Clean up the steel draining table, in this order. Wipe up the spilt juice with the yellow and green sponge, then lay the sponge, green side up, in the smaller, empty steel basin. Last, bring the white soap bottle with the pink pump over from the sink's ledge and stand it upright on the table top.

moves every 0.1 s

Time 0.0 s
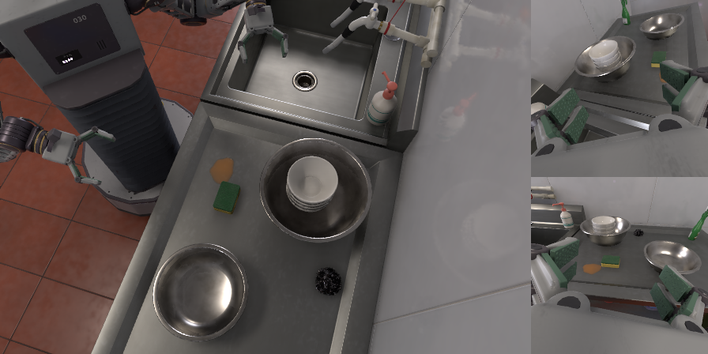C566 R394742366594530482474525407112e273794405 L499744455518541411402501481112e429789549

R499499501 L499498501
R506503500500500501500
R518510499499500504500
R531517499498499507500 L499499500
R540523499498499509500
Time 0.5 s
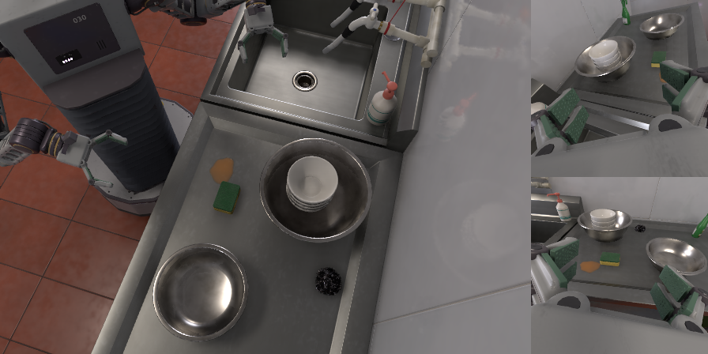C566 R403747366591536482473522406112e278794401 L499744455518541411402501481112e429789549

R545527498498499510500
R547527498498499510500
R548528499498499510500e542497487
R547527499498499510500e542496490
R546527498498499510500e541493490
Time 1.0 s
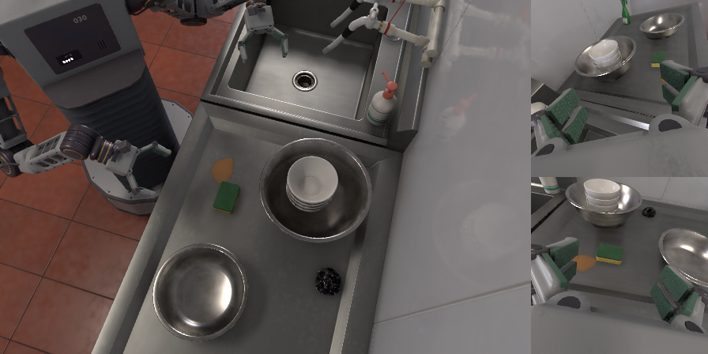C566 R428762365584552482471513405112e298792394 L500744455518541411402501481112e429789549

R547527498497498510500e542491490
R547528498497498510500
R547528498498499510500
R545526498498499510500
R543524499498499509500
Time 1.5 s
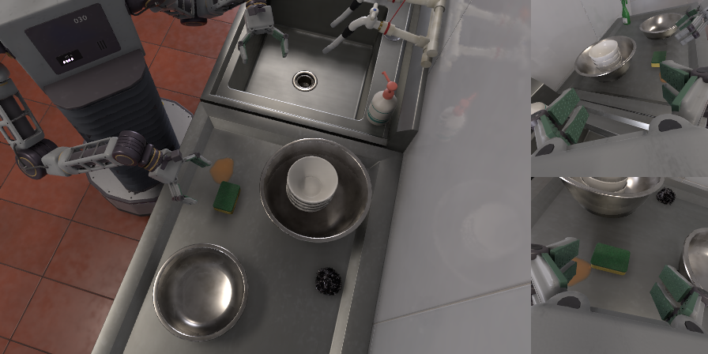C566 R453777364574565482473504404112e320786389 L500744455518541411402501481112e429789549

R537521499498499508500e532478489
R531518499498500506500e525476485
R519511498499500504500e515481487
hold
R500499500
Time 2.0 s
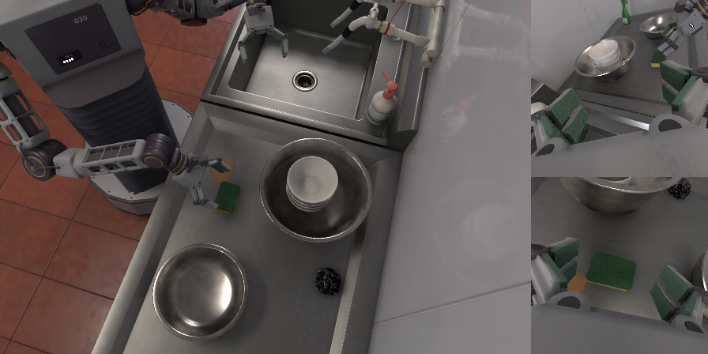C566 R465784363568571481473500404112e331777385 L500744455518541411402501481112e429789549

R498498500
hold
hold
hold
R498497500
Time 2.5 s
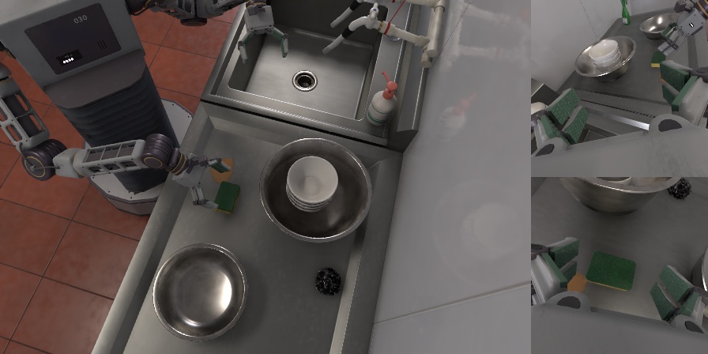C566 R465784363568571481473500404112e331777385 L500744455518541411402501481112e429789549

hold
hold
hold
R504510501500501500500
R509521501e504498500
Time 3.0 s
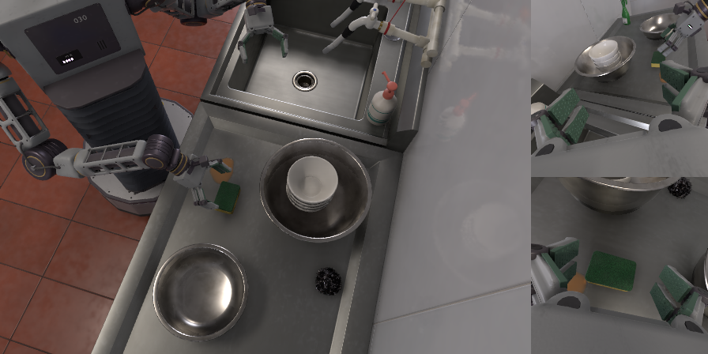C566 R466787363568571481472500404112e332777385 L499744455518541411402501481112e429789549

R511529500500501500500e503495496
R510528498
R508524498
R505516499
R502508500
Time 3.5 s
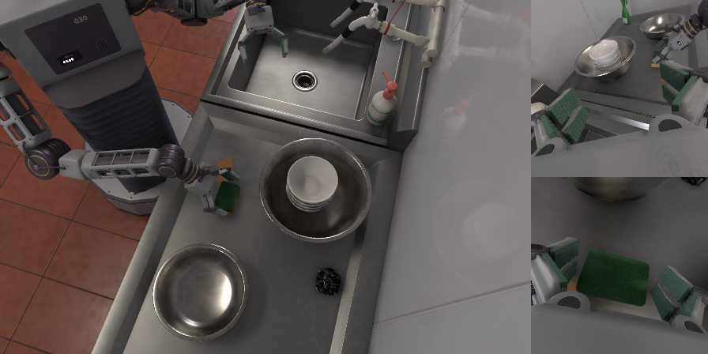C566 R471800362568571480472500404112e333777385 L500744455518541411402501481112e429789549

hold
R499498500
hold
hold
hold
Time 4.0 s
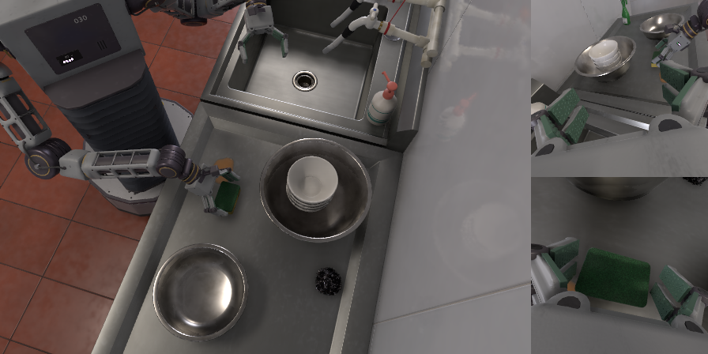C566 R471800362568571480472500404112e333777385 L500744455518541411402501481112e429789549

R499498500500500500460
R499498500500500500460
R499498501500500500460
hold
hold
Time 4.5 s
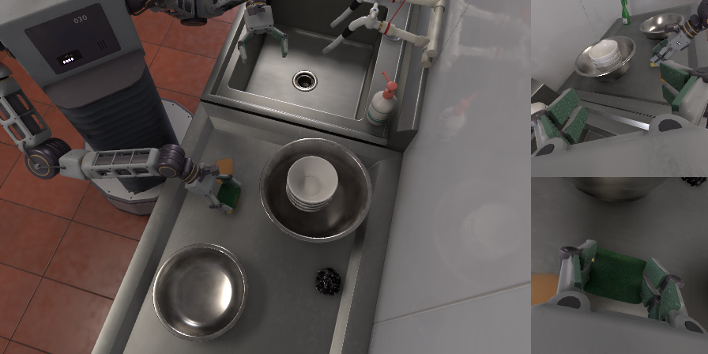C566 R471799362568571480472500404074e334777385 L499744455518541411402501481112e429789549

hold
R496502504
R491502512500500500496
R485502520
R481502527500500500500
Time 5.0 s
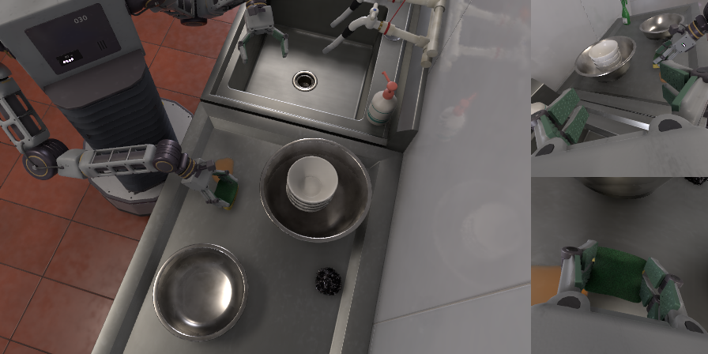C566 R467799368568570480472500404072e331779386 L500744455518541411402501481112e429789549

R479502530
R479503531
R479503531
R478502533
R485502536e491505503
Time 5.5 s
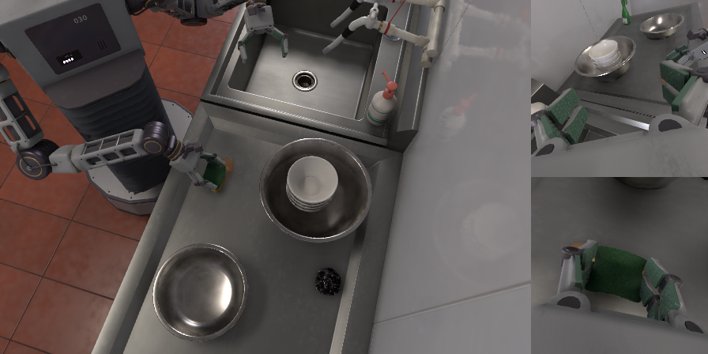C566 R457800383568570479471499404072e321785389 L500744455518541411402501481112e429789549

R497502541e503493493
R511502541e517482486
R523502535e529476486
R530502520e534473488
R533501503e532476493
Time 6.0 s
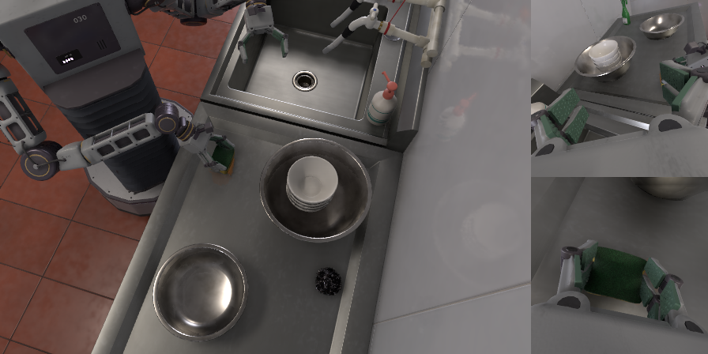C566 R466800398568571479471499404073e330777384 L500744455518541411402501481112e429789549

R526501484
R515501469 L498498500
R501501460
R486501458
R474501466
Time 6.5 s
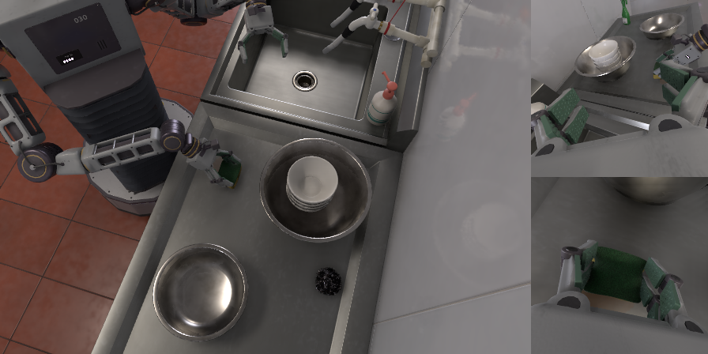C566 R469800382568570480472500404073e332771379 L499744455518541411402501481112e429789549

R466501480
R465502498
R470502516
R481502531
R496502541
